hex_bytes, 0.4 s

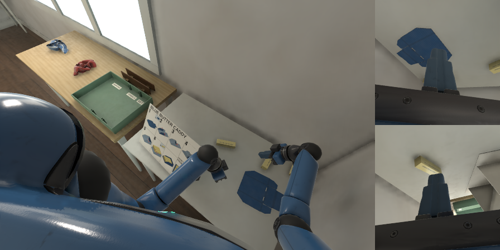R 379 784 361, -44 83 33, -67 -7 -74, 0. L 155 762 245, 37 93 -5, -23 14 96, 0. Base. Camera 980, 0 82 57, 100 0 0

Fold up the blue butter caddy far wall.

8D57457C673171659FFF141E66DA779546BFC0DFEB800800800
